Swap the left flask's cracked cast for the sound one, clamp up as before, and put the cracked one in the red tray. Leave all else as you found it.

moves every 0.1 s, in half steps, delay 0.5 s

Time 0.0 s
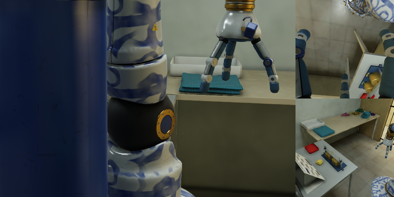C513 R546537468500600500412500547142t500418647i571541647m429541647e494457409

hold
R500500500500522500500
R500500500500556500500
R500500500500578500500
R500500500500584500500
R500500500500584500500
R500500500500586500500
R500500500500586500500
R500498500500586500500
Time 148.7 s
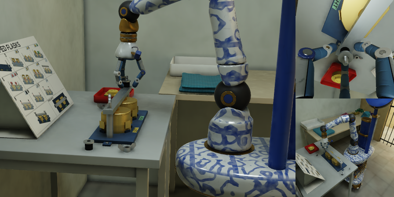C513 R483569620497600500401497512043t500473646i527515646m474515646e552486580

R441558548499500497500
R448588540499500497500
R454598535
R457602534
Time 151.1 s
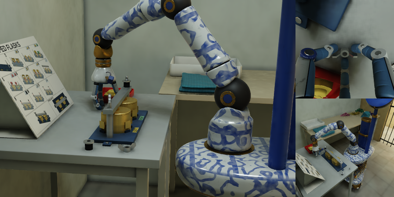C513 R460594637500600500401500514033t500475647i521512647m479512647e523500595

Rt500505500i495497500m505498500
Rt500505500i495497500m505497500
Rt500501500i495497500m500500499
Rt500503499i496498498m504498498
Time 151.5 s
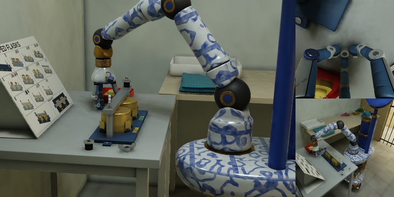C513 R460594637500600500401500514023t500481647i517510647m483510647e523500595

Rt500506496i492496495m508495495
Rt500508496i491495494m511494495
hold
hold
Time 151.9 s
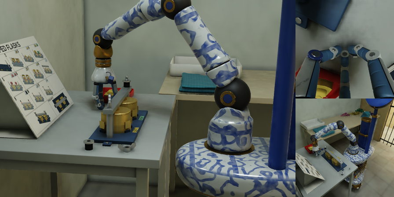C513 R460594637500600501401500514016t500485647i514507648m485509648e523500595

R503474499m509495496
R505448496
R515426488
R525416480
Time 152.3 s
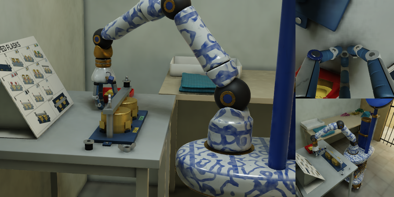C513 R460594637500600500401500514014t500486646i512507647m486508647e523500595

R537412472
R542416468498498499500
R543416466
R544418464
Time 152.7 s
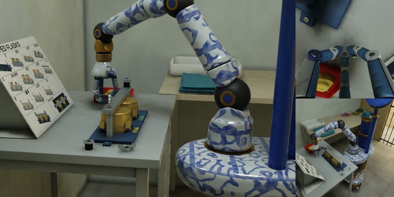C513 R461587636499600501401499514014t500486646i512507647m486508647e525499594

R549426460
R551440457498498499500
R545466463
R534492472
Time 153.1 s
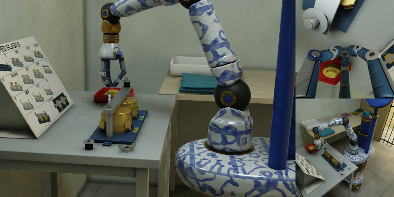C513 R469569630499600501401499514014t500486646i512507647m486508647e535492589

R520502484
hold
hold
hold
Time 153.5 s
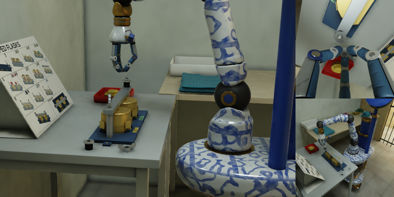C513 R479555622499600500401499513014t500486646i512507647m486508647e548487582

R500502500499500497500
R499506502
R497510501
R498512499
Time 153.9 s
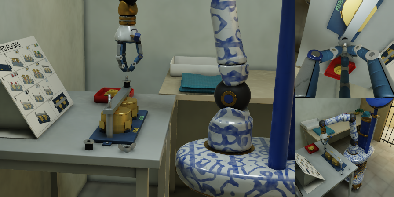C513 R483555619499600500401499513014t500486646i512507647m486508647e554485579

R498512499
R500510500
R500508500
R500508500
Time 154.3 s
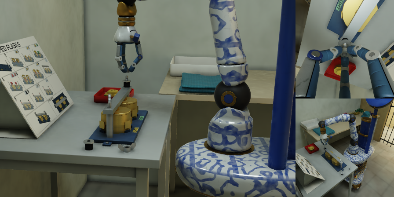C513 R483556620501600500401501513014t500486646i512507647m486508647e552486580

R500508500
R500508500
R500510500
R500510500
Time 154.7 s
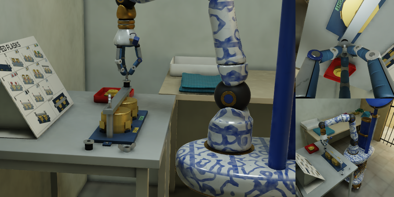C513 R483558619501600500401501513014t500486646i512507647m486508647e552486580

R500510500
R500508500
R499506502i491497496m509494496
R499500502
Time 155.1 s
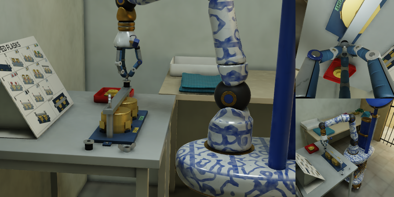C513 R483560619501600500401501513014t500486646i512507647m486508647e552486580

hold
R500500500
hold
hold
hold
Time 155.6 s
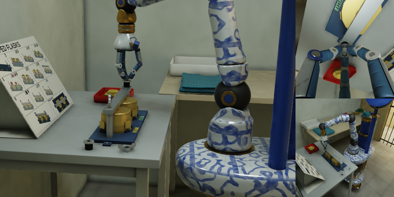C513 R483561619501600500401501513014t500485647i512507647m486508647e552486580

R496500502t500503499i496498498m505497498
R495500504t500501500i499500500m501500500
R492500505t500499500i501501500m499501500
R491502504t500499499i501502500m498501500
R491502504t500499499i501503500m497502500
R491500504t500500499i502504500m497502500
R488500504t500495499i507508500m493504500
R488500504t500489498i513512499m490506500
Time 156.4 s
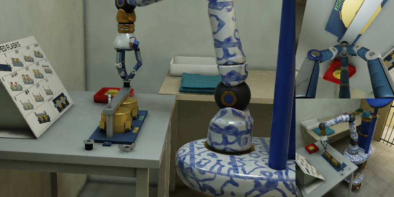C513 R482561620501600500401501513016t500484648i514506647m486508647e551486580

R488500504t500484498i518515499m486508500
R489500502t500479497i517512499m485509500
R490498501t500476497i515508500m484510500
R490498501t500483500i513506501m484510500
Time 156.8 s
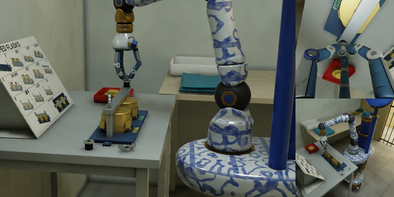C513 R481561620501600500401501513024t500478648i517507647m483510647e550486581

R489498502t500488502i513506501m484510500
R489500502t500489502i514508500m484509499
R490500501t500488501i515509499m484509499
R490498501t500489500i512507499
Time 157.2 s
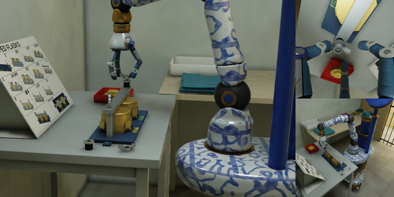C513 R478561620501600500401501513066t500457645i535522646m467519647e548487581

R489498502
R489500502
R489500502
R489500502
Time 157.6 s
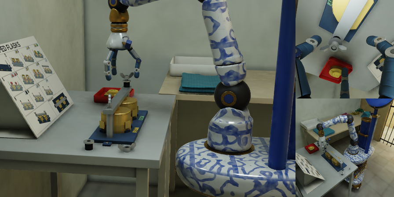C513 R476561621501600500401501513105t500438647i552530647m448530647e546487582

R489500502
R490500501
R487500501
R489500502
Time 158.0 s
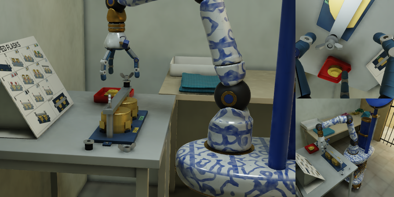C513 R474561621501600500401501513124t500429646i561535646m440535646e544488583

R493500500
hold
hold
hold
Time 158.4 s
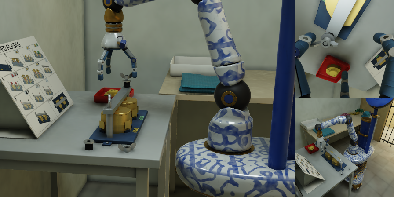C513 R472561621501600500401501513125t500429646i561535646m440535646e542488583

R491500485
R478500472
R464500475
R456500491
R459500512
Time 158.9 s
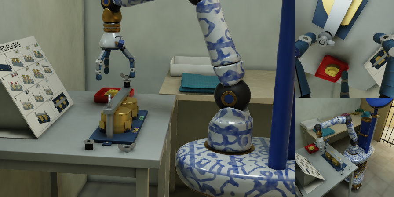C513 R470561621501600500401501513125t500429646i561535646m440535646e541489584

R466500528501500503500
R484500540
R501500546
R522500540t500503500
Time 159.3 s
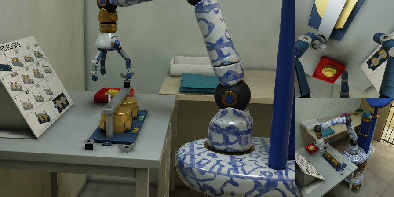C513 R466561617501600500401501513125t500429646i561535646m440535646e539490583

R537500528t500502500
R542500508
R543500489t500498500
R534500472t500497500
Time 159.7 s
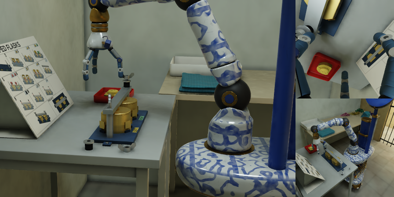C513 R459561621500600500401500513126t500428646i561535646m440535646e532493587

R521500459t500495500
R498500456
R478498457t500495499
R463500472
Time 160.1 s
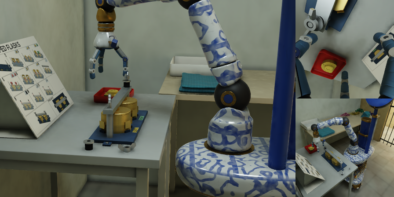C513 R465561627499600500401499513122t500433647i561535646m440535646e536492587

R454500490t500501500
R456502512
R464502530t500505501
R483500541t500506501
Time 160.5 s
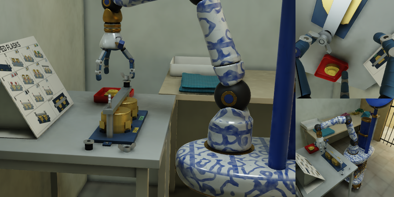C513 R470561621499600500401499512125t500429647i561535646m440535646e541489584

R501500546t500506501
R523500538t500505501
R537500528
R545500507
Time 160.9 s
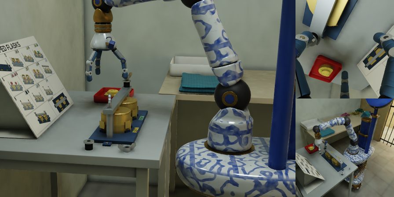C513 R462561618500600500401500512128t500424645i561535646m440535646e535491585

R544500488t500498500
R534500469t500497500
R519500460t500495499
R498500456t500494499
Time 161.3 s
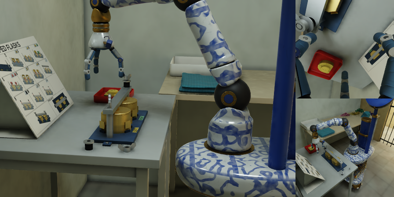C513 R461561626500600500401500513123t500432647i561535646m440535646e532493588

R478498457
R461500472t500497500
R453502491
R456502512t500503500
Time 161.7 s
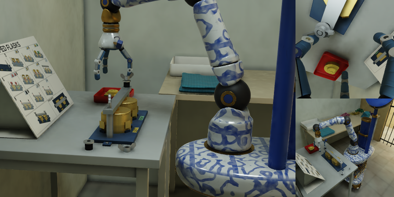C513 R469562625499600500401499513121t500434648i561535646m440535646e540490585

R467500529t500505501
R485500542t500506501
R503500547t500506501
R523500538
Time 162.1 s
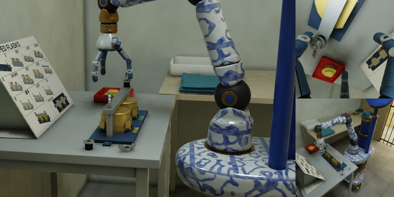C513 R466561617500600500401500512127t500426646i561535646m440535646e539490583

R538500526t500502500
R544500505
R544500488t500498500
R531500470
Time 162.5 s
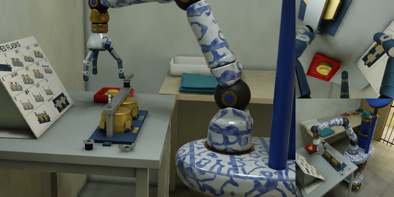C513 R459562622500600500401500513126t500427646i561535646m440535646e532493587

R517500459t500495499
R496500455t500494499
R478498457t500495499
R462500474
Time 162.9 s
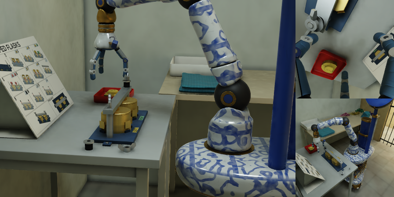C513 R466562627499600500401499513122t500434647i561535646m440535646e536491587

R455500493
R455500514
R466500531t500505501
R485502542t500506501
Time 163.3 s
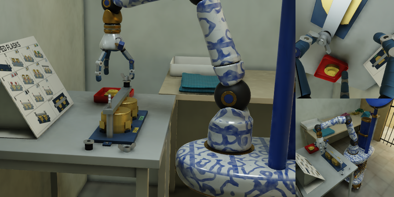C513 R470562620499600500401499512124t500430647i561535646m440535646e541489584

R504502545t500506501
R524500537t500504501
R538500526t500502501
R544498505
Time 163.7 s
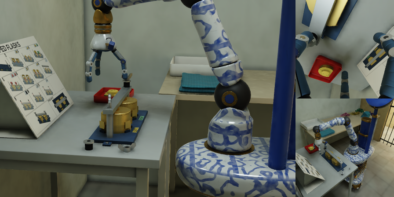C513 R462562618500600500401500512128t500424645i561535646m440535646e535491585

R544500488t500498500
R532500468t500496499
R515500458t500495499
R496500455t500494499
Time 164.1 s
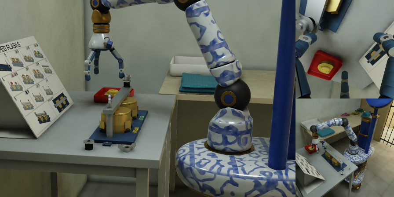C513 R461562626500600500401500513123t500432647i561535646m440535646e533493588

R476498459t500495499
R460500474
R456500491
R469500499t500503500
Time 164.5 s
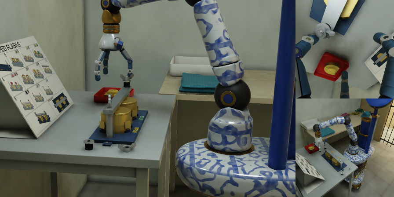C513 R469562625499600500401499513121t500434648i561535646m440535646e540490585

Rt500505501
Rt500506501
R500500500t500506501
hold
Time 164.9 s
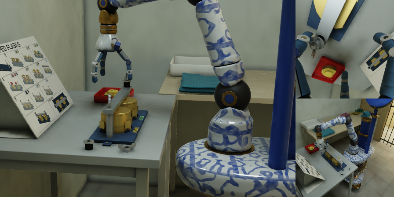C513 R466562617500600500401500512127t500425646i561535646m440535646e539490584

Rt500505501
hold
Rt500505501
Rt500504501
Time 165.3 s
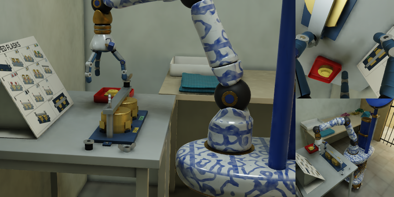C513 R462562617500600500401500513127t500426646i561535646m440535646e536491584

R495500504
R491500506t500503501
R488502507
R490502508t500503501
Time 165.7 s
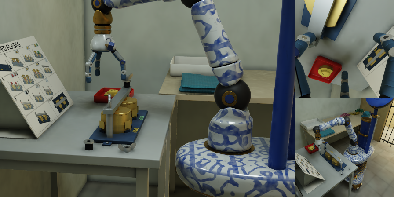C513 R462562617500600500401500513125t500429646i561535646m440535646e536491584

R492500509
R492500512
R494500513
R494500513
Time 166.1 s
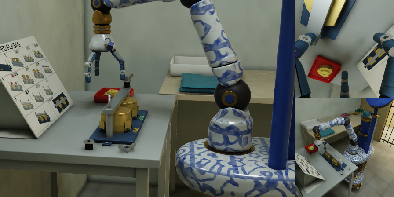C513 R461562617500600500401500513124t500430647i561535646m440535646e535491585

R495500511
R497500512t500502500
R499500513
R500500514
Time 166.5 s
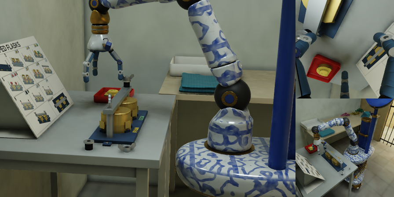C513 R460562619500600500401500513124t500430647i561535646m440535646e533492586

R502500515
R504500517
R504500517
R507500519
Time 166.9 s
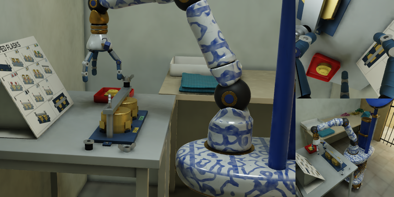C513 R459562621500600500401500513124t500430647i561535646m440535646e532493587

R499500502500500500500
R497500498500496500500
R497500498500494500500t500500501
Rt500498500
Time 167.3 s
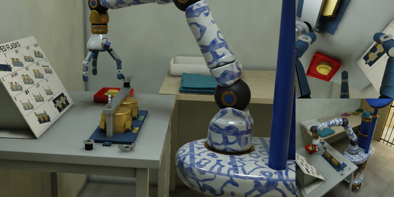C513 R459562623500600500401500514124t500430647i561535646m440535646e531494588

hold
Rt500498499
R500496500t500501499i497498500m502498500
R500472500500498500500t500507499i492495500m507496500
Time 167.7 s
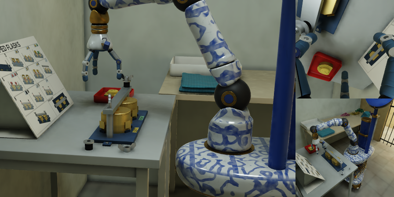C513 R459563623500600500401500515123t500432647i561535646m440535646e531494588

R500446496t500512500i489493500m511494500
R500438467i489493500m511494500
R498446432t500507500i489494500m511494500
R499470405t500504500i489494500m511494500
R500494393502500501500t500505500i489494500m511494500
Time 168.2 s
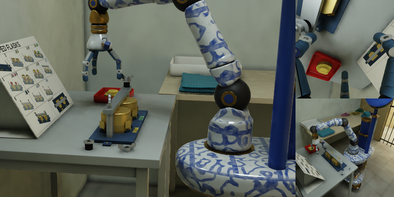C513 R459562623500600500401500513123t500431647i560535646m440535646e531494588

R500506388t500507500i489494500m511494500
R500506386499500502500t500508500i490494500m510494500
R500508386t500509500i490494500m510494500
R500508386499500502500t500512500i490494500m510494500
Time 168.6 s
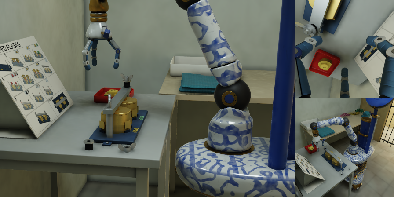C513 R459550614499600500401499513093t500443647i546526646m454527646e535491583

R500508386t500512500i496498500m504497500
R500506386t500512500i496498500m504497500
R501506387499500502500t500506500i499500500m501499500
R500510388t500502499i494496498m507496498
